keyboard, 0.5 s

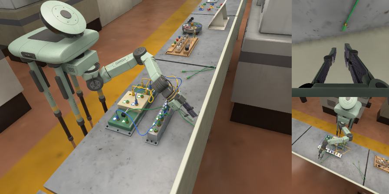R 180 780 763, 65 67 -35, 56 -12 82, 24. Base. Camera 893, -6 63 77, 100 9 0

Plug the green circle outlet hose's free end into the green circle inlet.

> d10 f41 w1 i10 e12 l6
